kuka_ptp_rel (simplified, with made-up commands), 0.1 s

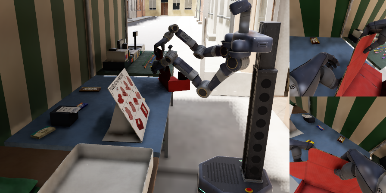R joints 46 83 -48 76 78 -89 14, 582 -245 1054, -6 25 -97, 97 24 0, 0, tips 12 38 124, 18 50 124, 5 52 125, -13 52 123, -28 54 110. L joints -40 49 24 83 14 -79 30, 562 -144 976, -9 -76 -64, -99 12 -1, 41, tips 13 -19 124, 21 -75 125, 4 -75 126, -12 -76 122, -28 -77 109. Torso joints 490. Base. Camera 319 1761 1398, 18 -93 -31, -98 -18 -1

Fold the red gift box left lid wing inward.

L: PTP_REL {A1 -0.53, A2 -0.11, A3 0.16, A4 -0.07, A5 -0.71, A6 0.81, A7 1.46}
L: GRIP(31.5)
L: SET_thumb({thumb_x 0.3, thumb_y -1.6, thumb_z -0.1})
L: SET_index({index_x 0.0, index_y 1.2, index_z 0.0})
L: SET_middle({middle_x 0.0, middle_y 1.3, middle_z 0.0})
L: SET_ring({ring_x 0.0, ring_y 1.2, ring_z 0.0})
L: SET_little({little_x -0.1, little_y 1.6, little_z 0.0})
